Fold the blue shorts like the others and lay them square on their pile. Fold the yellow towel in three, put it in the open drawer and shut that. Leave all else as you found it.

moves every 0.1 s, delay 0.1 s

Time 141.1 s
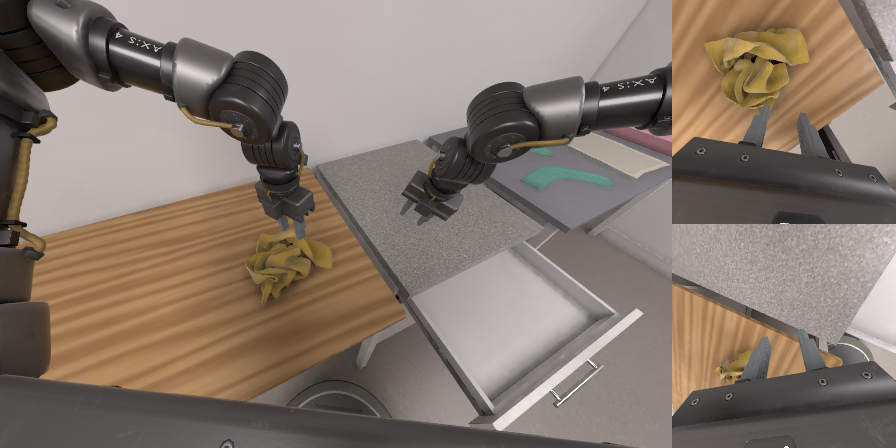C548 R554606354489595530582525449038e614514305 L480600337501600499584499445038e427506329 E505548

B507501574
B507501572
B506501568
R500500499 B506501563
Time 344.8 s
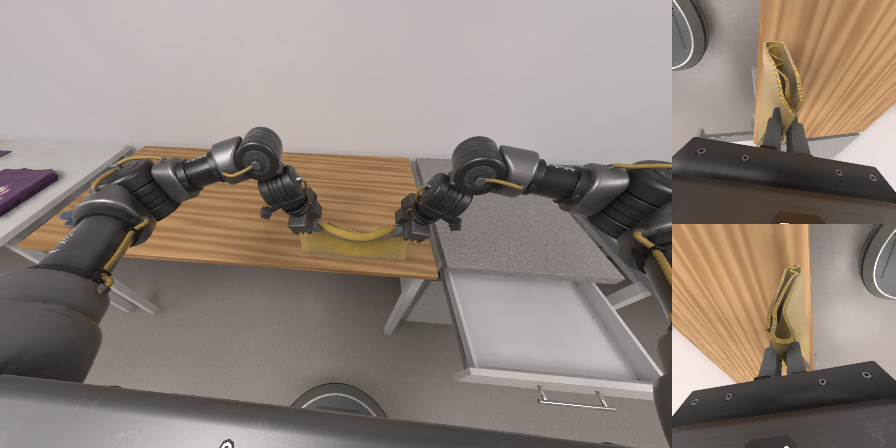C548 R548625357477592532493532405008e620556313 L492625363529592527510469595008e414568336 E505548

R502500500 B500500470
B500500464
L501500499 B500500458
R501499499 B500500452
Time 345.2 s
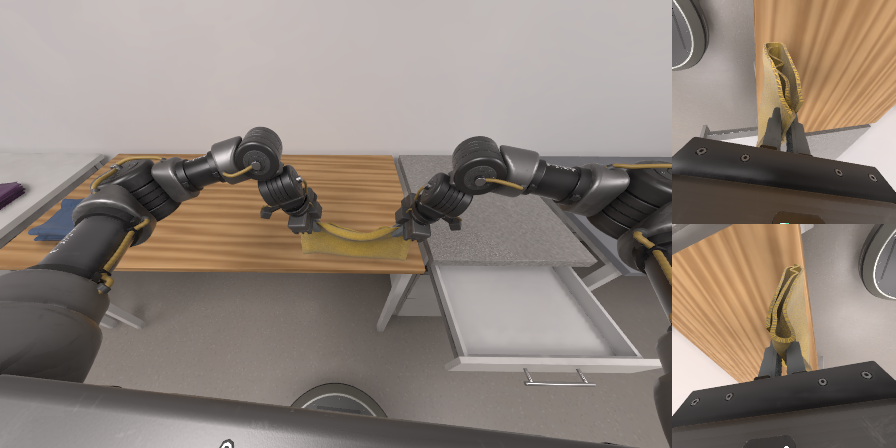C548 R548625358477592532493532405008e620556313 L492625363529592527510469595008e414568336 E505548

L501499500 B500500445
R501499499500501500500 L502499500 B500500440
B500500435
R501500499 B500500430
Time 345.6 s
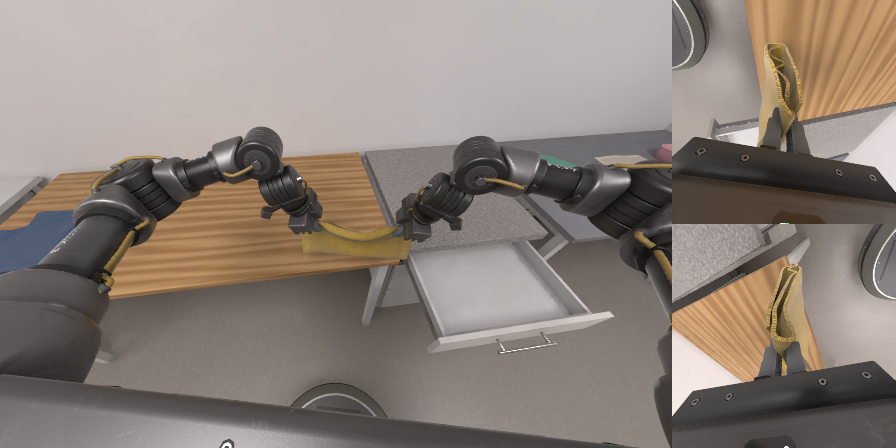C548 R548625357477592532493531405008e620556313 L492625363529592527510469595008e415568336 E505548

B500500426
B500500422
B500500420
B500500418
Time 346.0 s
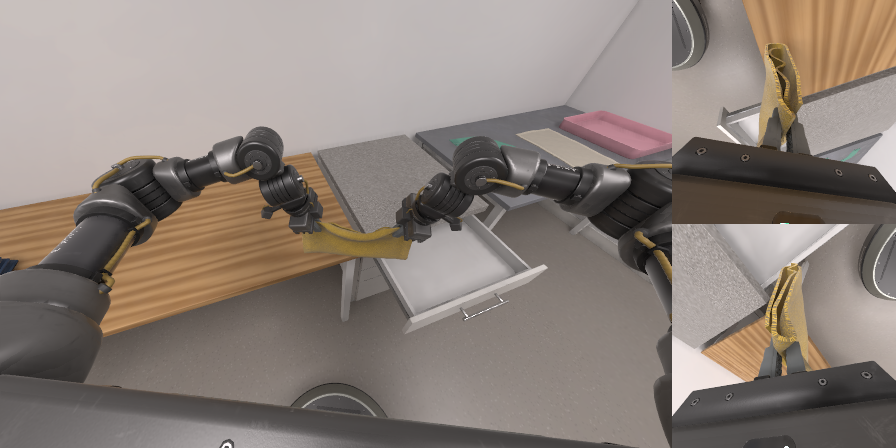C548 R548625357477592532493531405008e620556313 L493625363529592527510469595008e415568336 E505548

B500500415
B500500414
B500500413
B500500412
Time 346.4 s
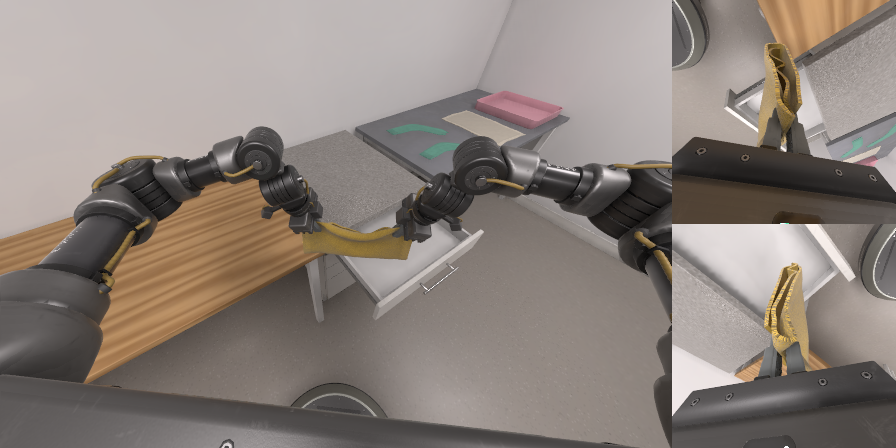C548 R548625357477592532493531405008e620556313 L493625363529592527510469595008e415568336 E505548

B500500412
R501499499500501500500 B500500412
B500500416
R500499500 B500500418
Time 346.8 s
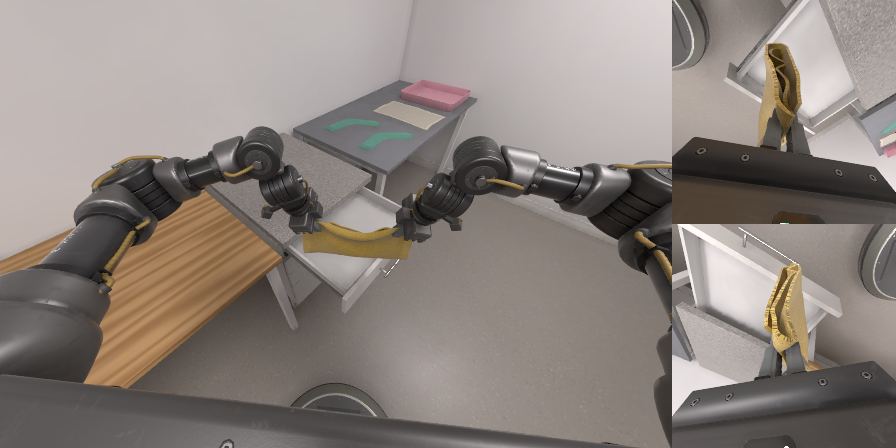C548 R548625357477592532493531405007e620556313 L493625363529592527510469595008e415568336 E505548

B500500421
B500500423
B500500426
B500500431
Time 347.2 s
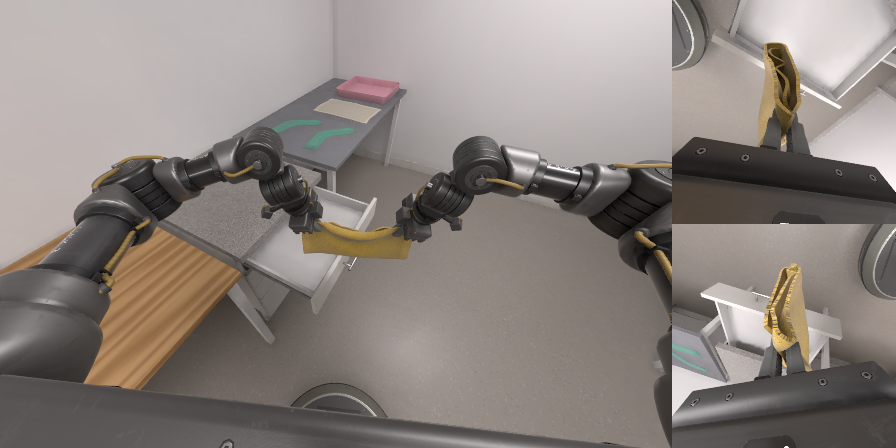C548 R548625357477592532493531405007e620556313 L493625363529592527510469595008e415568336 E505548

B500500437
B500500441
B500500446
R499500500 B500500453
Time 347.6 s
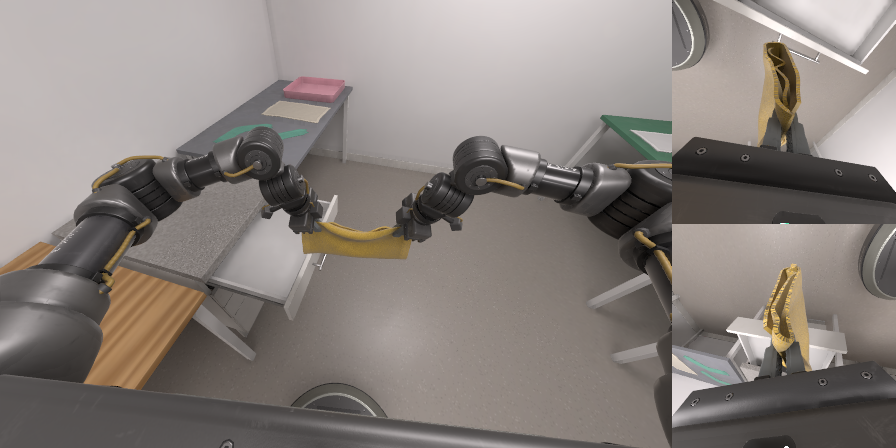C548 R548625357477592532493531405007e620556313 L493625363528592527510469595008e415568336 E505548

B500500459
B500500465
R499499499 L498500499 B500500472
B500500479
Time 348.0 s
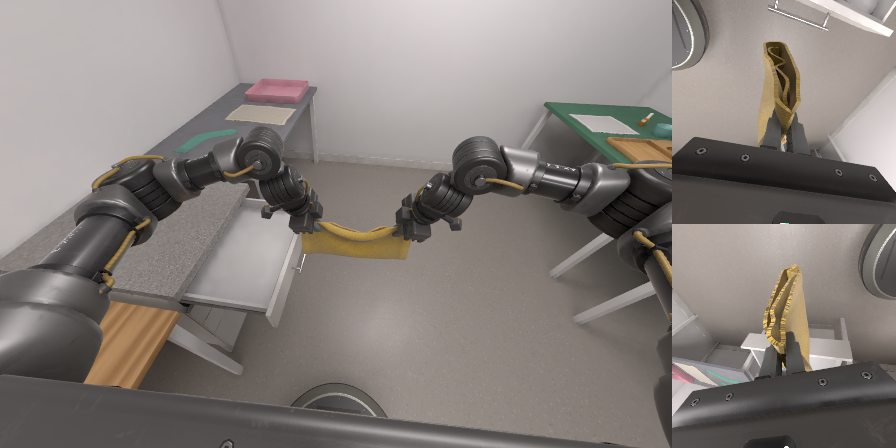C548 R548625357477592532493531405007e620556313 L493625363528592527510469595008e415568336 E505548

R498499500 B500500486
L499499500 B500500494
B502500499
R499500500 B507500500
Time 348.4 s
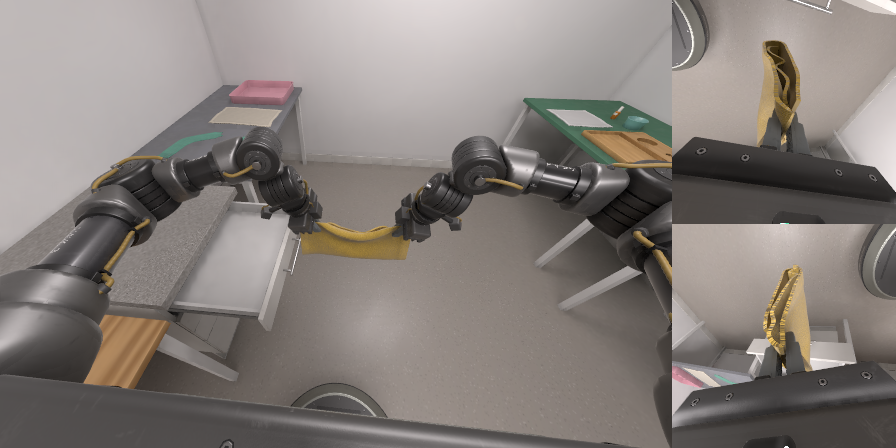C548 R548625358477592532493531405007e619556313 L492625363528592527510469595008e414568336 E505548

B514500500
B521500500
B528500501
B535500501
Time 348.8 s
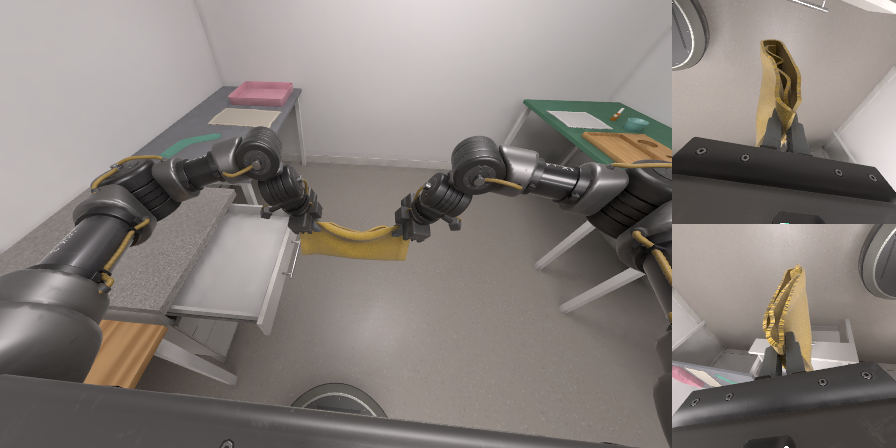C548 R548625358477592532493532405007e620556314 L492625363529592527510469595008e414568336 E505548

B540500500
B546500500
B551500500
B556500501
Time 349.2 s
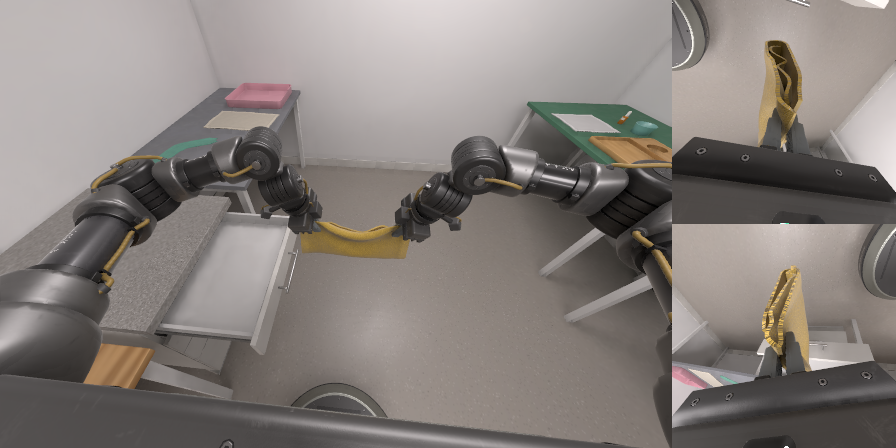C548 R548625358477592532493531405007e620556314 L492625363529592527510469595008e414568336 E505548

B560500500
B565500500
B568500500
B568500501
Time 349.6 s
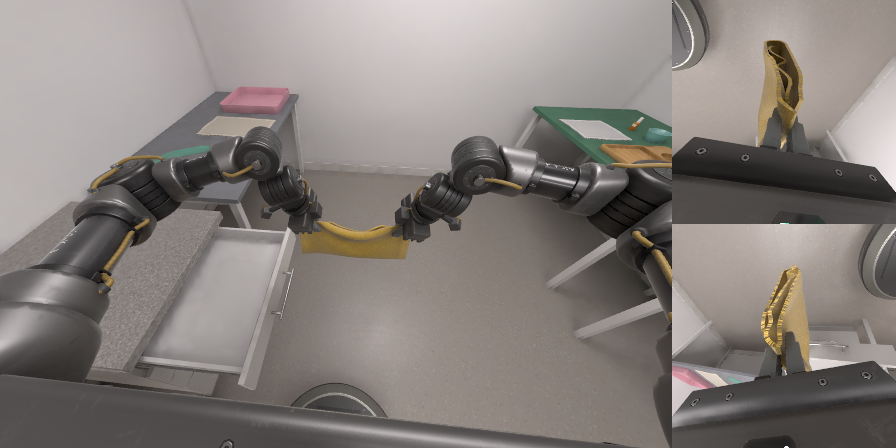C548 R548625358477592532493532405007e619556314 L492625363529592527510469595008e414568336 E505548

B571500500
B573500500
B573500500
B574500500
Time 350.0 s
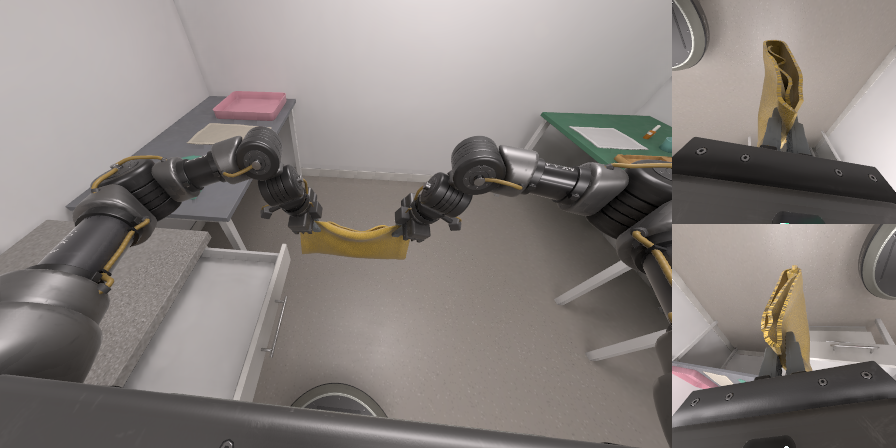C548 R548625358477592532493531405007e619556314 L492625363529592527510469595008e414568336 E505548

B573500500
B572500501
B568500501
B566500500
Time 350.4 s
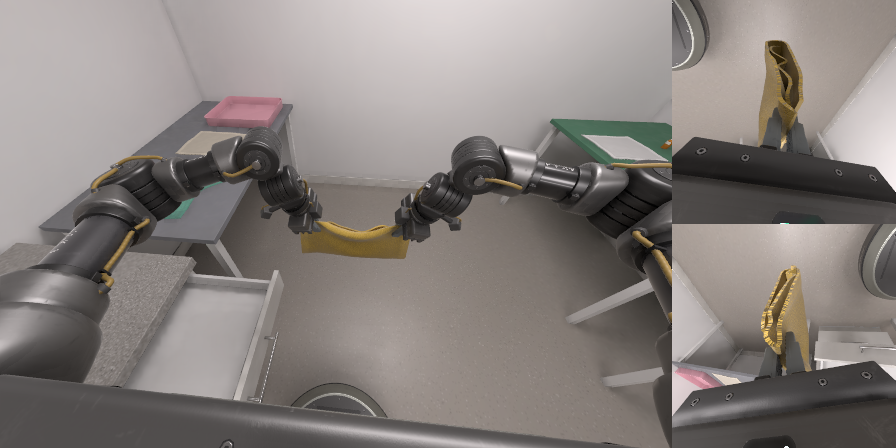C548 R548625357477592532493531405007e619556313 L492625363529592527510469595008e414568335 E505548

B563500500
B558500500
B555500500
B550500500
